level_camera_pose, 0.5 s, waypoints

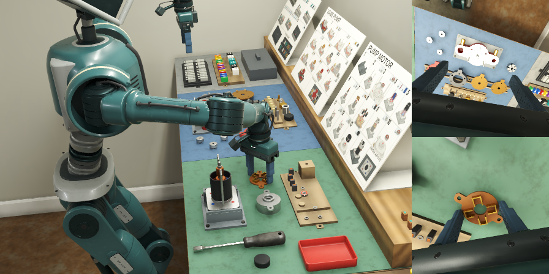R 99 828 1371, 0 100 0, -69 0 73, 64. L -109 543 1815, 0 100 0, -16 0 99, 110. Base. Camera 845, -3 45 89, 100 8 0
R525707593500600500431500573064 L473636704500600500484500599110 B500500500

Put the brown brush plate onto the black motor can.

R525707593500600500431500573055
